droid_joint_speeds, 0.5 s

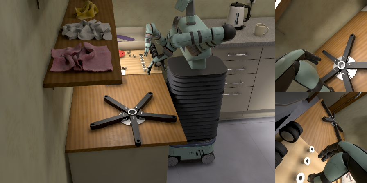R joints 16 35 0 144 106 -122 14, 339 -184 120, 18 -4 -98, 25 97 0, 44, tips 13 11 105, 18 67 106, 4 68 105. L joints 63 142 -57 125 -82 51 -172, 360 466 313, 0 0 -100, -98 -18 0, 81, tips 13 10 103, 18 -89 104, 3 -90 105. Torso joints 213. Base. Camera 618 1946 1123, -8 -84 -54, -100 10 0

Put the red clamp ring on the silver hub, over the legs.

[0.09, 0.07, 0.12, -0.27, 0.11, 0.04, -0.16, 0.25, 0.000, -0.017, 0.000, 0.000, 0.016, 0.000, 0.000, 0.016, 0.000, 0.00, 0.00, 0.01, 0.01, -0.01, 0.01, 0.01, 0.00, 0.000, 0.000, 0.000, 0.000, 0.000, 0.000, 0.000, 0.000, 0.000, 0.000, 0.000, 0.001, 0.000]
